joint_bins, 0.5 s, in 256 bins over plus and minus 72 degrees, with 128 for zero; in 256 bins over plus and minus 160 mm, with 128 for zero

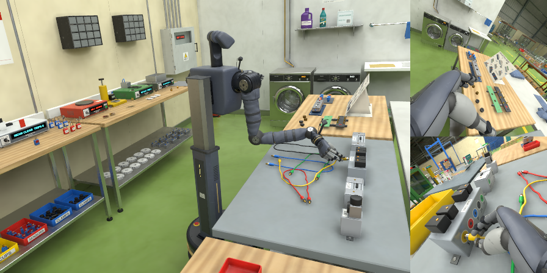R joints 2 0 58 98 -59 -62 135, 217 -697 57, 29 -81 -51, -94 -34 0, 2, tips 9 41 123, 23 54 125, 6 62 127, -9 41 62, -21 40 57. L joints 47 25 -43 140 18 -90 114, 478 11 387, 38 -81 -44, -91 -42 -2, 96, tips 15 12 123, 21 -106 124, 4 -106 125, -13 -107 122, -28 -104 102. Torso joints 791. Base. Camera -1369 -1366 778, 64 69 -33, 71 -70 -8

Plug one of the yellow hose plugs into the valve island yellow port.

130 132 128 123 128 129 129 0 128 128 128 128 128 128 128 128 128 128 128 128 128 128 128 129 126 127 126 127 127 128 255 128 128 128 128 128 128 128 128 128 128 128 128 128 128 128 128 128 128 128
